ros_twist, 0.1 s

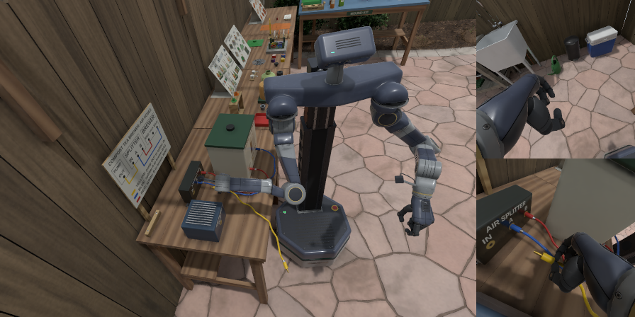R 147 -536 878, -5 -28 -96, -99 17 0, 0, tips 17 36 107, 19 55 108, 7 45 62, -10 44 56, -22 42 51. L 451 198 934, 0 -29 -96, -100 0 0, 14, tips 17 -26 107, 17 -68 107, 7 -43 74, -5 -39 67, -29 -38 58. Base. Camera 925 -312 1868, -70 -9 -71, 1 99 -14

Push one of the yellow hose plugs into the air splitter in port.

right_twist: {linear: {x: 0.027, y: -0.082, z: -0.086}, angular: {x: 0.38, y: -0.09, z: -0.06}}
right_gripper: {position: 0.000}
right_thumb: {thumb_x: 0.000, thumb_y: 0.000, thumb_z: 0.000}
right_index: {index_x: 0.000, index_y: 0.000, index_z: 0.000}
right_middle: {middle_x: 0.000, middle_y: 0.000, middle_z: 0.000}
right_ring: {ring_x: 0.000, ring_y: 0.000, ring_z: 0.000}
right_little: {little_x: 0.000, little_y: 0.000, little_z: 0.000}
left_twist: {linear: {x: 0.000, y: 0.000, z: 0.000}, angular: {x: 0.00, y: 0.00, z: 0.00}}
left_gripper: {position: 0.014}
left_thumb: {thumb_x: 0.000, thumb_y: 0.000, thumb_z: 0.000}
left_index: {index_x: 0.000, index_y: 0.000, index_z: 0.000}
left_middle: {middle_x: 0.000, middle_y: 0.000, middle_z: 0.000}
left_ring: {ring_x: 0.000, ring_y: 0.000, ring_z: 0.000}
left_little: {little_x: 0.000, little_y: 0.000, little_z: 0.000}
cmd_vel: {linear: {x: 0.000, y: 0.000}, angular: {z: 0.00}}
